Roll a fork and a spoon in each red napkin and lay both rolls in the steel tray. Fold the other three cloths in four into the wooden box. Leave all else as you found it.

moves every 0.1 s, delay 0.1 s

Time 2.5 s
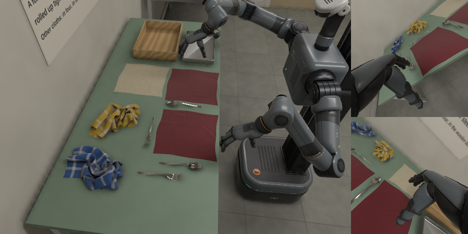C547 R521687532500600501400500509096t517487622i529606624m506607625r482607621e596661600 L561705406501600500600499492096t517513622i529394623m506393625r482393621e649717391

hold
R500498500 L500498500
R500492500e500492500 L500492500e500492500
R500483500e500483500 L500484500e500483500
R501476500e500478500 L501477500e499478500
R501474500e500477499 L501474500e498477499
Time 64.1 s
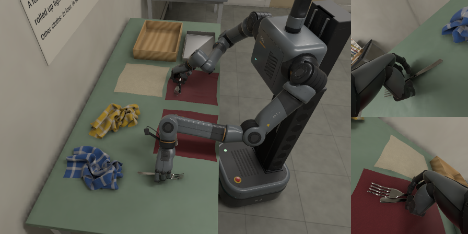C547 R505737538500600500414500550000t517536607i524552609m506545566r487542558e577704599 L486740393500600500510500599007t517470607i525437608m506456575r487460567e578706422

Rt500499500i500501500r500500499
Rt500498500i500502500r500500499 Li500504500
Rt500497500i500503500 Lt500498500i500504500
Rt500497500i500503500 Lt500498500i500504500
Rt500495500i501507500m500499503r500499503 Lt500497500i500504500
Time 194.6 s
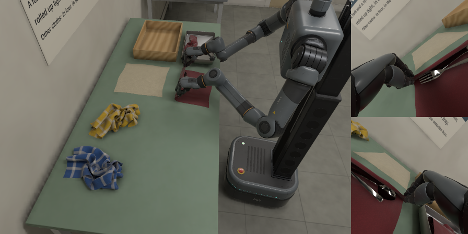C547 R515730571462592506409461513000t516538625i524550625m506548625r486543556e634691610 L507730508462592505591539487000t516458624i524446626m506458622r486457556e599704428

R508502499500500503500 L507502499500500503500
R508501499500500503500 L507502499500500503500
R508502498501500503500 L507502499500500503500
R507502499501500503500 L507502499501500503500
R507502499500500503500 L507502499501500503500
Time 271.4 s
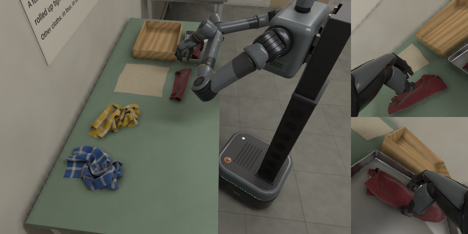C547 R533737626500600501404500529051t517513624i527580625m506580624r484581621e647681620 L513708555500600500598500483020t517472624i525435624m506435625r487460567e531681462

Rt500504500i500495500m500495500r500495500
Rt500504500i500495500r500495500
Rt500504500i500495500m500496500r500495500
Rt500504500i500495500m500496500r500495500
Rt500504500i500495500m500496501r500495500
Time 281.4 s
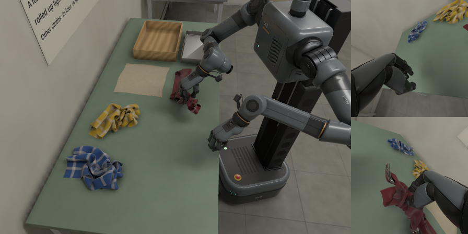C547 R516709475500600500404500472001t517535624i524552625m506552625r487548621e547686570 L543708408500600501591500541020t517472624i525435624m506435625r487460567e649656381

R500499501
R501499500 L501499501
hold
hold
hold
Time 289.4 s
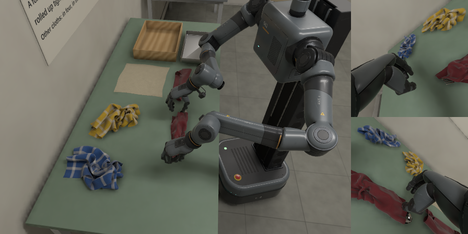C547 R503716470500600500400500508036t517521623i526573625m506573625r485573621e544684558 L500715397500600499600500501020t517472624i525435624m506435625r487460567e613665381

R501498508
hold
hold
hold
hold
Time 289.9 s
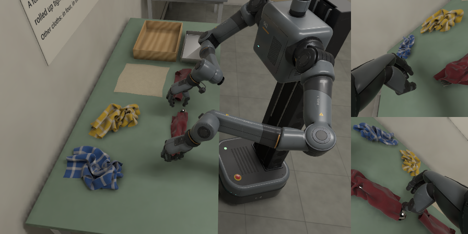C547 R504716473500600500400500508036t517521623i526573625m506573625r485573621e544685560 L500715398500600500600500501020t517472624i525435624m506435625r487460567e613666381

Rt499495501i501507501m500503500r500498500
Rt499484502i502517502m500513502r501484492
Rt500474500i503527500m500524502r502469473
Rt501474497i502524497m500528499r502471455
Rt501482497i501514497m500520498r501485460
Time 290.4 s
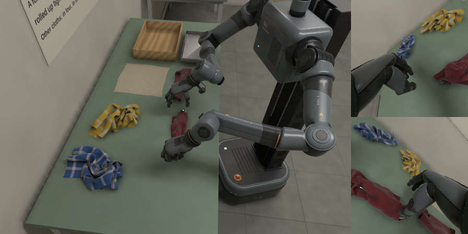C547 R504716473500600500400500508086t517496624i529601625m506597626r487542592e544685560 L500715398500600500600500501020t517472624i525435624m506435625r487460567e613666381

Rr500497479
Rr500501491
hold
R500501500500501499500t500503501i499493501m500497500r500501497 L500501502500500499500t500503500i500497500m500497500
R499504500499501496500t500509502i499487501m500491500 L500505506500500496500t500508500i501492500m500492500
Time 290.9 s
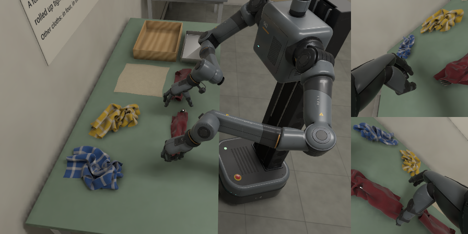C547 R504716473500600500400500508096t517488622i529603624m506606625r487540567e544685559 L500716398500600499600500501022t517472624i525434624m506434625r487460567e613666381

R498508499499501492500t500511502i499486501m500488500 L500509510500500491500
R497513499499501487500t500511501i499489500m500488500 L500513515500501487500
R496516499498501484500t499511500i499489500m500488500 L501516519500501484500i500499500
R496517499498501483500t499509500i499490500m500488500 L501517521500500483500
R496517499498501483500t500510500i499489500m500488500 L501517521500500483500
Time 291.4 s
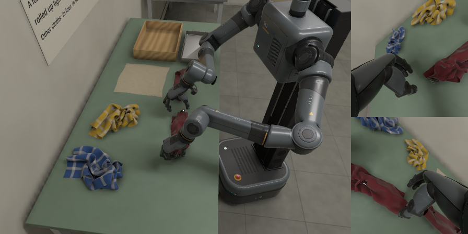C547 R503723473524597497404525510063t517505624i527582625m506586625r487541567e545686556 L501723407525597500597475500036t517479624i526427624m506427625r487460567e601668385

R497516499498501483500t500510500i499494500m500488500 L501517521500501483500
R497515499498501484500t500509500i500495500m500495500 L502516520500501484500
R498512499498500487500t500509500i500496500m500495500 L501513516500500487500
R499509500499500491500t500500499 L501509511500500491500
Rt500499500m500499500
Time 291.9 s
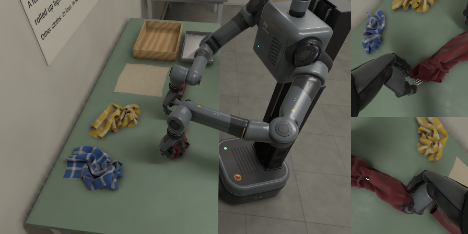C547 R503730472548587495413548510040t517517624i526574625m506575625r487541567e545686552 L502730416548588500588452499036t517479624i526427624m506427625r487460567e589670392

Rt500503500m500499500
Rt500506499i500498499m500497499r500500499 L500499500499500500500
R500500500t500501500i500500499m500499500r500499500
Rt500501500i500501500
R499502500 L500502500
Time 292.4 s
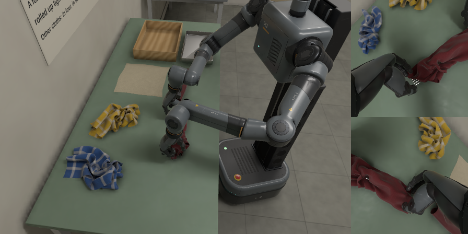C547 R502730472550587495414550510036t517519624i526572624m506573625r487540567e545686552 L503730416550587499587450499036t517479624i526427624m506427625r487460567e587670394

R499506499 L501506500
R498509498r500501500 L501509500
L500506500
hold
hold
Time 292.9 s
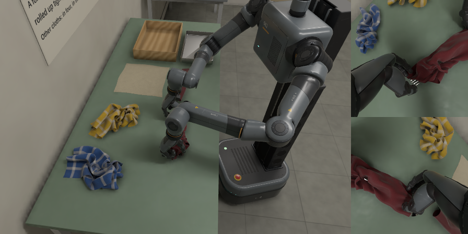C547 R502733472550587495414550510037t517520624i526573625m506573625r487540567e545686551 L503733416550587499587450499036t517479624i526427624m506427625r487460567e587671394

R500500501
hold
hold
R500504500 L500505500
R500508500 L500508500
L500506500
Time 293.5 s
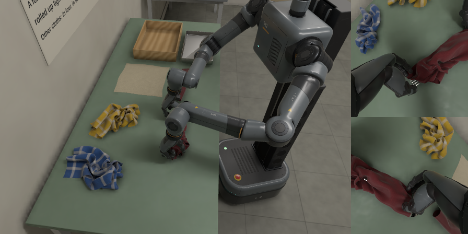C547 R502734472549587495414550510036t517520624i526573625m506573625r487541567e546686551 L503735416550587499587450499036t517479624i526427624m506427625r487460567e587672395

R500502500 L500502500
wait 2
R500502500 L500501500
R500503500m500501500 L500502500
R501503500i500502500
R501503500 L500502500
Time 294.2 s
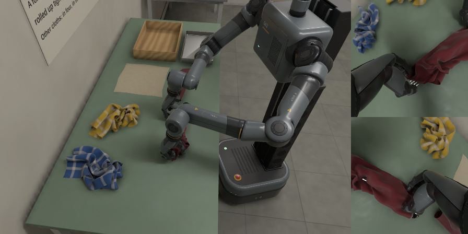C547 R502735472549587494414549510035t517520624i526571624m506572624r487541567e546686551 L503736416550587499587450499035t517479624i526428624m506427625r487460567e587672395

hold
Ri500503501m500502501 Li500498501
Ri500504501m500503501
R499503500 L499502500m500499500
R497503500 L497502500i500497501
R494503501i500505501m500503501 L493502499
R491503501e496495500 L489502499i500496500
R489503502i501506501m500504501 L488502500i500495500
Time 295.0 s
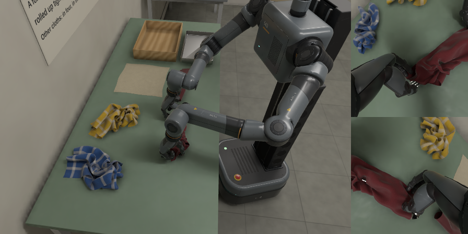C547 R500735472549587494414549510035t517520624i526571624m506572624r487541567e545686550 L501736416550587499587450499035t517480624i526429625m506427624r487460567e586672396

R488503502 L487501501
R488503501 L487501500i500495501
R489503501i501507501m500504501 L487502500
R489503502 L488502500i500495500
R489503502 L488502500
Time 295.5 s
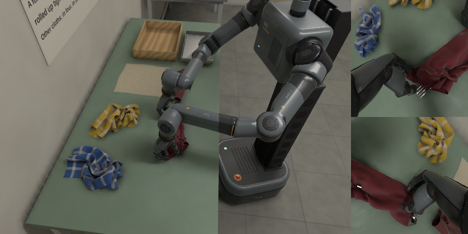C547 R494735472549587494414549510036t517520624i526572625m506573624r487541567e543683548 L495736416550587499587450499035t517480624i526428625m506427624r487460567e579671401

R489503501 L488502499
R489503501i501507500 L487502500
R490503501 L489502500
R492504501 L491502500i500495501
R495504501i501507501
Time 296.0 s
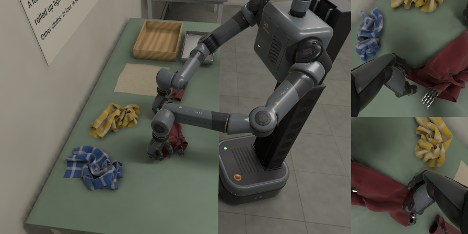C547 R489735473549587494414549510036t517520624i526573624m506573624r487541567e541680546 L489736416550587499587450499036t517480624i526427624m506427624r487460567e574670405

L498502500
hold
Li500496501
hold
R499502500
R499498500m500503501
R500494501500500500500
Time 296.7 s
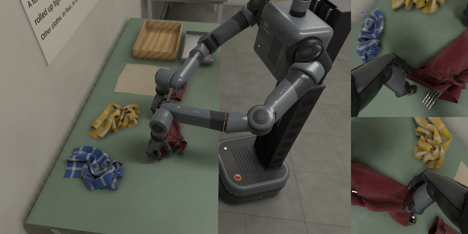C547 R488735473549587494414549510038t517520624i526574625m506574625r487541567e541680546 L488735416550587499587450499036t517480624i526427625m506427624r487460567e573670405

R501492503500500504500i500503501m500500501
R503491505501500508500i500497500m500498499
R506494507502500512500i499494499m500497499
R507497508502499515500 Li501494501
R508499509502499516500
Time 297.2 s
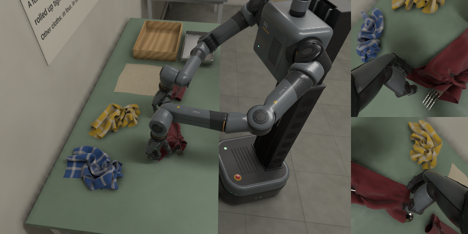C547 R490731475536593496407536511037t517520624i526575625m506574625r487541567e543684554 L488736416550587499587450499036t517480624i526428625m506427624r487460567e573670405

R509499508502499517500 L500502500
R509500508502499517500e506506521 Li501494501
R508500509502500516500e506504519
R507500509502500516500e507505517
R508500508502499516500e507505516 Li501494501
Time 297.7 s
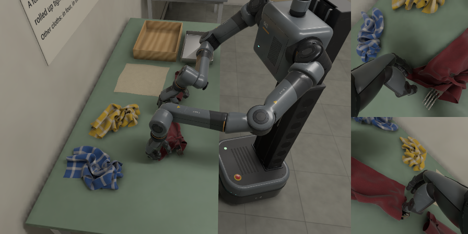C547 R493731480508600499401508510037t517520624i526573624m506573625r487541567e546687563 L488735416550587499587450499036t517480624i526427625m506427624r487460567e573670405

R509501508502499516500e507504515
R507501508501499516500 Li501493500
R506501507501499513500
R504501504501500508500
R502501502501500504500
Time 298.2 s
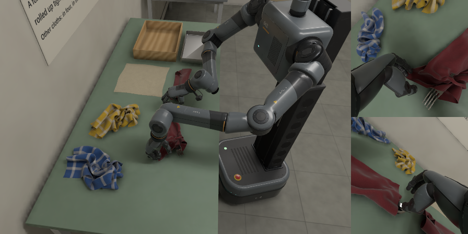C547 R496730485478597501403478508037t517520624i526573624m506573625r487541567e550689571 L488735416550587499587450499036t517480624i526427624m506427624r487460567e573669405

hold
hold
hold
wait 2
R498501499
Li500495501
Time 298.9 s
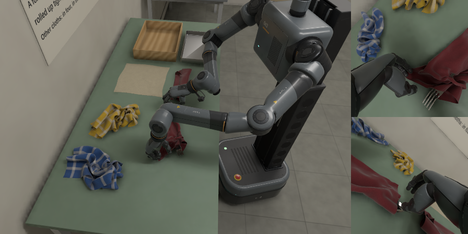C547 R496730485475597502403475508037t517520624i526573624m506573625r487541567e550689571 L488735416550587499587450499036t517480624i526427624m506427624r487460567e573669405

hold
R500500500
hold
R500501500
R499504500
R498506500
R498507500
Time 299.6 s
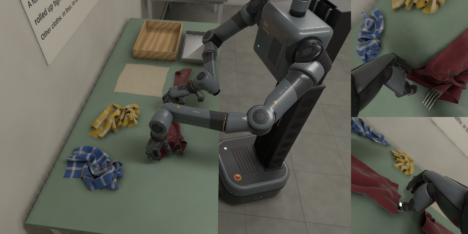C547 R496731485475597502403475508037t517520624i526573624m506573625r487541567e550689571 L488735416550587499587450499036t517480624i526427625m506427624r487460567e573669405

R499507500
hold
hold
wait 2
R499501500
R499502500
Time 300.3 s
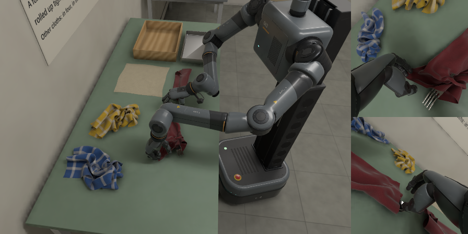C547 R496733485475597502403475508037t517520624i526573624m506573625r487541567e551690571 L488735416550587499587450499036t517480624i526427625m506427624r487460567e573669405

hold
hold
hold
R500503499
R500505499
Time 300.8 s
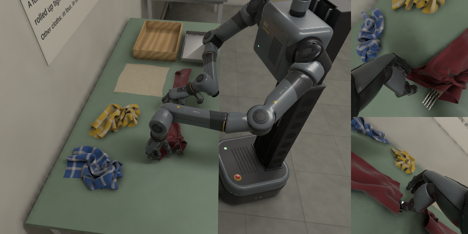C547 R496734485475597502403475508036t517520624i526573624m506573625r487541567e551690570 L488735416550587499587450499036t517480624i526427625m506427624r487460567e573669405

R500504500
hold
hold
R499504500
R499506500
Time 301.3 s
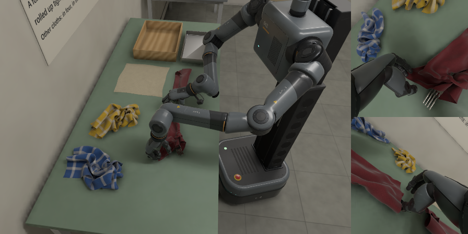C547 R496735485476597502403475508035t517521623i526573624m506573625r487541567e551690570 L488735416549587499587451499036t517480624i526427625m506427624r487460567e573669405

hold
Rt499497500
Rt499495501
hold
Rt499494501
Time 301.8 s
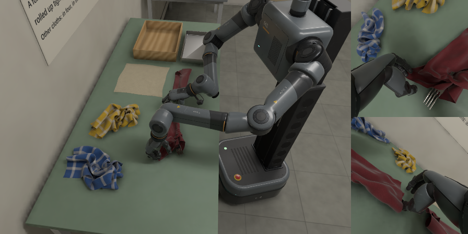C547 R496735485476597502403476508033t517523623i526573624m506573625r487541567e551690570 L488735416549587499587451499036t517480624i526427625m506427624r487460567e573669405

hold
Rt500493501
L500503498
Rt500492501 L501503495
R500505500 L502504492
R500505500t499492501 L503504489i500496501
Rt499492501 L503504488500500499500
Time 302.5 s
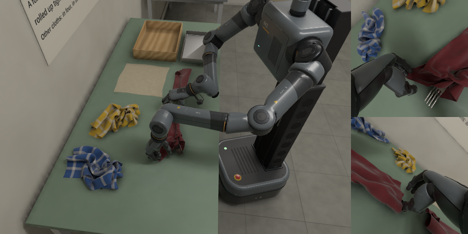C547 R496735485475597502403475508034t517522623i526573624m506573625r487541567e551690570 L488735415549587499587451499036t517480624i526427625m506427624r487460567e574669405

L503504488
Rt499492501 L503504488
Rt499492500 L503503488e503497495
Rt499491500 L503503488e502496495
L503503488
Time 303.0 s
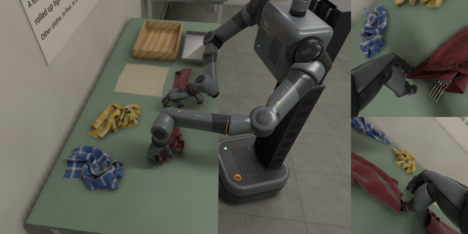C547 R496735485476597501403476508036t517521623i526573624m506573625r487541567e551690570 L490735409549587499587451498036t517480624i526427625m506427624r487460567e575668402

L503504488i500495500
Rt500493501 L503504488
Rt500494501 L503503488
L502503488
Rt500495501 L502503490
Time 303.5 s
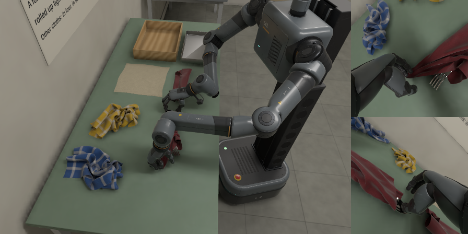C547 R496735485476597501403476508038t517518623i526573624m506573625r487541567e551690570 L491735403550587499587450498036t517480624i526427625m506427624r487460567e576668401

Rt500496501 L501503492
hold
hold
Rt499496501 L500503497
Rt499497501
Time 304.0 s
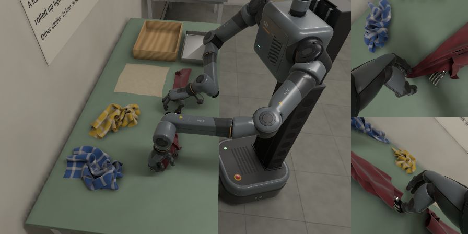C547 R496735485476597501403476508038t517519624i526573624m506573625r487541567e551690570 L491735401550587499587450498036t517480624i526427625m506427624r487460567e577667401

hold
Rt499497500
hold
hold
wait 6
L500503496
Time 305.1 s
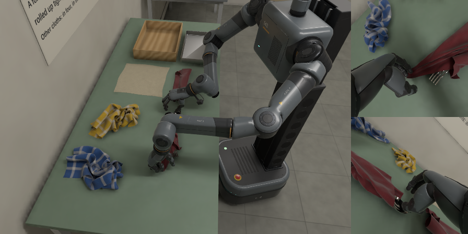C547 R496735485476597501403476508036t517521624i526573624m506573625r487541567e551690570 L491735401550587499587450498036t517480624i526427625m506427624r487460567e577667400

L500503493
L499503490
Rt499495500 L499503487
L499503486
Rt499495500 L499503485
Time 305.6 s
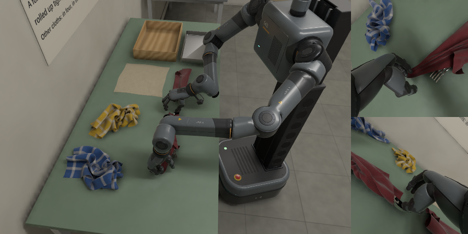C547 R496735485476597501403476508036t517521623i526573624m506573625r487541567e551690570 L491735397550587499587450498036t517480624i526427625m506427624r487460567e576667401

L499503485
L499503486
L499503489
L500503492
Rt499496501 Li500496501
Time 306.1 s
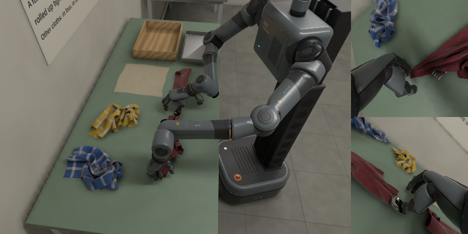C547 R496735485476597502403476508037t517520623i526573624m506573625r487541567e551690570 L491736392550587499587450498036t517480624i526427625m506427624r487460567e575666401

hold
hold
hold
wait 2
R500505503
R501505505
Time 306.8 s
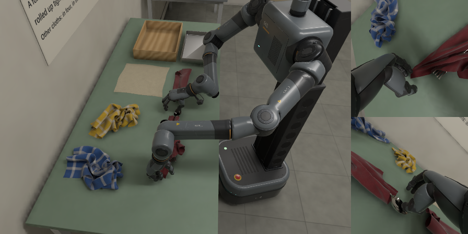C547 R496735485476597501403476508037t517520624i526573624m506573625r487541567e551690570 L491735391549587499587451499036t517480624i526427625m506427624r487460567e575666401

R502504508t498496500
R503504511
R503504512t497496500e501498511
R503504511
R504503511
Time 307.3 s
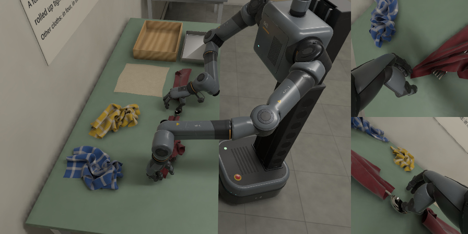C547 R497735489476597501403476508036t517521623i526573624m506573625r487541567e552690575 L491735391549587499587451499036t517480624i526427625m506427624r487460567e575666401

R504503510
R505503510
R507503509
R508503508
R508503508
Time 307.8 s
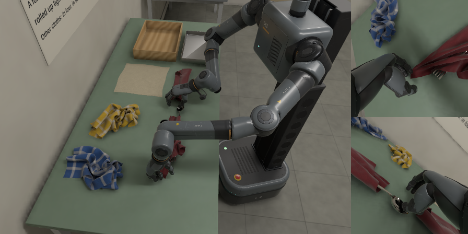C547 R501735494476597501403476508036t516520623i526573624m506573625r487541567e554690580 L490736391550587499587450499036t517480624i526427625m506427624r487460567e575666401

R508503508t499497501
R508503508
R508503508
R508504508 Li500495500
R508503507
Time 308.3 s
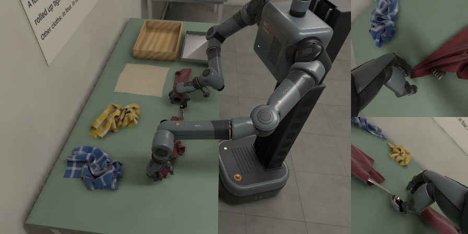C547 R505735498475597502403475508035t517522624i526573624m506573625r487541567e557690584 L490736391550587499587450499036t517480624i526427625m506427624r487460567e575666401

R507503508t499494500e502497507
R507503508 L500503499
R508503508
R507504506t499495501
R505503504
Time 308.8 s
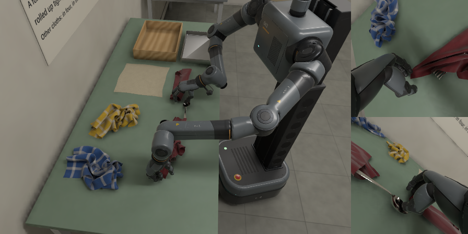C547 R508735501475597502403475508036t517521623i526573624m506573625r487541567e558689588 L490736391550587499587450499036t517480624i526427624m506427624r487460567e574666402

R503503503
Rt498494500
Rt498494500
Rt498493500
hold
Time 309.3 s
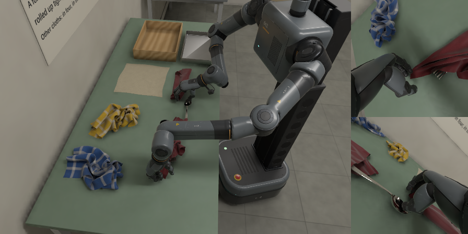C547 R510735502476597502403476508036t516520623i526573624m506573625r487541567e559689589 L490736391550587499587450499036t517480624i526427624m506427624r487460567e574666402

Li500495501
hold
R500502500
R500501500t499495501
R500498500
R499496500
R498492498t500498500
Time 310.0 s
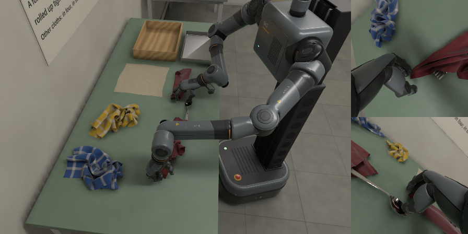C547 R510734502476597502403476508040t516517624i526573624m506573625r487541567e559689589 L490736391550587499587450499036t517480624i526427624m506427624r487460567e574666402

R496488495t501500500 Li501494501
R494484491t501503500
R493482487500500499500t501504499
R490484481500500495500e486498482
R487489476499500491500t500502500e483498475
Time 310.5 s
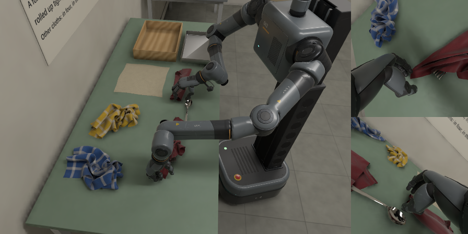C547 R508727498477597502403477508038t517519624i526573624m506573625r487541567e556689586 L490736391550587499587450499036t517480624i526427625m506427624r487460567e574666402

R485494470499500487500t500501500e483499469
R483498466499500483500e484499463
R483499464498500482500e485496460
R483500464498500483500e486494460
R483500464498500483500e486491459 Li501494501
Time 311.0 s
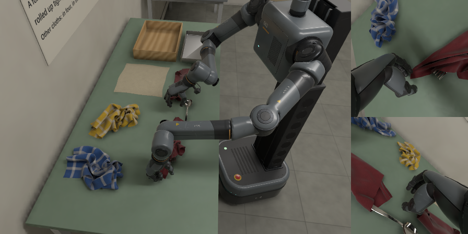C547 R500725481505600500400505509036t517521623i526573624m506573625r487541567e548687568 L490736391550587499587450499036t517480624i526427625m506427624r487460567e574666402

R483500464498500483500
R484500465498500483500
R485502467498500483500e489478459
R488505470498500489500e489476467
R490507474e494482473 Li501493501
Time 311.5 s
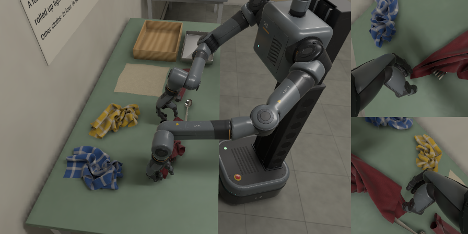C547 R493726460538593497408538508036t517521623i526573624m506573625r487541567e540677541 L490736391550587499587450499036t517480624i526427625m506427624r487460567e574665402

R493508481
R496507486
R498505493
hold
hold
